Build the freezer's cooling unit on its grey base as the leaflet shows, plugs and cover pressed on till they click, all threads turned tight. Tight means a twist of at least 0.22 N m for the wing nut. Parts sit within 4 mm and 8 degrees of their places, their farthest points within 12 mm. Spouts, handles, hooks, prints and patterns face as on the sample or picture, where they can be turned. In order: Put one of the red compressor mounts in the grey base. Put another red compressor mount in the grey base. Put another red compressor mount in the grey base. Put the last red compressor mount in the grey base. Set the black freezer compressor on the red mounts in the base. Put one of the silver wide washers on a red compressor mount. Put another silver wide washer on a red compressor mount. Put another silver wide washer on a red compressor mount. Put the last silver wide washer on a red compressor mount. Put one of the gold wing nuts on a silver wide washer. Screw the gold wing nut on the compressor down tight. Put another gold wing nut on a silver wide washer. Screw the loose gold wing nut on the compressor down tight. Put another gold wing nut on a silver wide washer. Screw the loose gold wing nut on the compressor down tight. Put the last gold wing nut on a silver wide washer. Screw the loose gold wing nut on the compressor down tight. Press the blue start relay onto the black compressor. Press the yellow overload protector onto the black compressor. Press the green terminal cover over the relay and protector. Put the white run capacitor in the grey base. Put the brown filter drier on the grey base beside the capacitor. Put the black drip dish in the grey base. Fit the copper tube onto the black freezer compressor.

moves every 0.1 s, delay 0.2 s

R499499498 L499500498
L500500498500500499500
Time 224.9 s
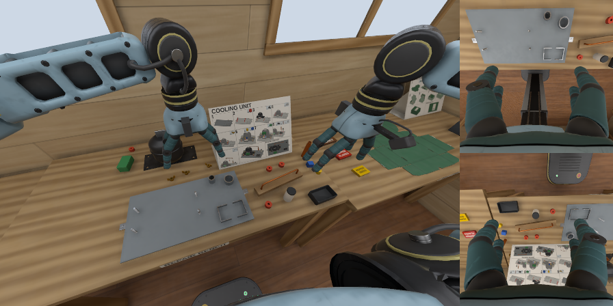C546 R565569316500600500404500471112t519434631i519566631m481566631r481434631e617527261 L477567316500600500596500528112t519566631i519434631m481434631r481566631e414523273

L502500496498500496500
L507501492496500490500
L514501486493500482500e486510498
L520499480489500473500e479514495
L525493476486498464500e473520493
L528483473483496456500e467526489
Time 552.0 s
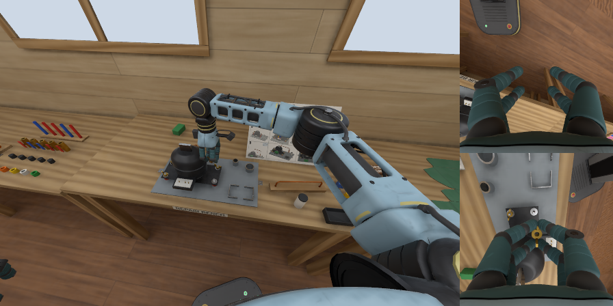C545 R482607350503600496481496402000t519495631i519509630m481507631r481493631e551553321 L387592253500600501404500472040t518528631i519472631m481472631r481528631e389541178

hold
hold
hold
hold
hold
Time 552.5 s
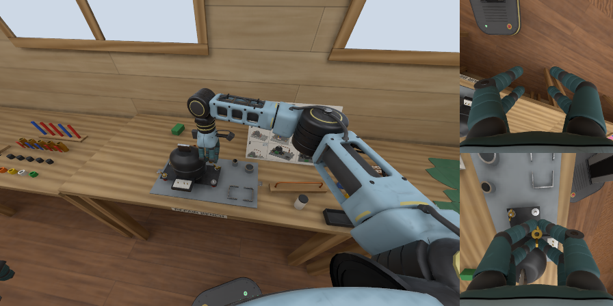C546 R481607349503600495481496402000t519495631i519509630m481507631r481493631e550553319 L386592252500600500404500471040t518528631i519472631m481472631r481528631e389540176

hold
hold
hold
hold
R501505499
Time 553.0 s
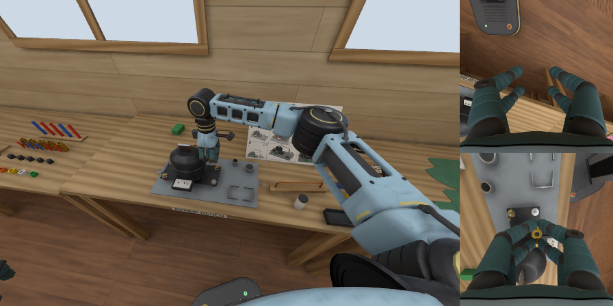C546 R481607349503600495481496402000t519495631i519509630m481507631r481493631e550553319 L386592252500600500404500472040t518528631i519472631m481472631r481528631e388540176

R501514499
R501529499
R501542499
R501551499
R502554499
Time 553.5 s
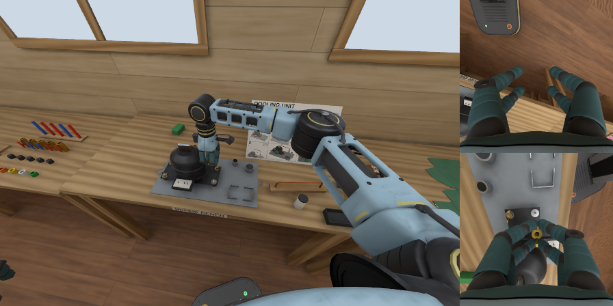C546 R481613349503600495481496402000t519495631i519509630m481507631r481493631e549555319 L386592253500600500404500472040t518528631i519472631m481472631r481528631e388540176

R502548498
R502540499t500514493m500477486e497516496
R501528498
R501518499
R501509499
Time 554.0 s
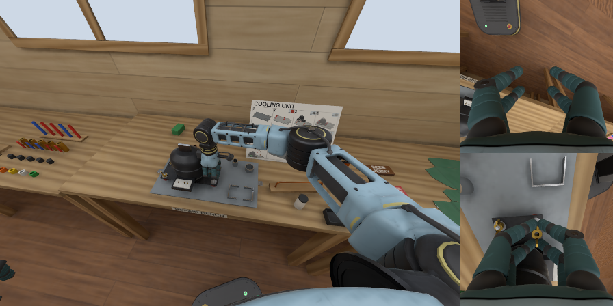C546 R481634348503600495481495402000t519495631i519509630m481507630r481493631e548564318 L387592252500600500404500472040t518528631i519472631m481472631r481528631e388540176

hold
hold
hold
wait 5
R501500500500500497500
R501500500499500495500
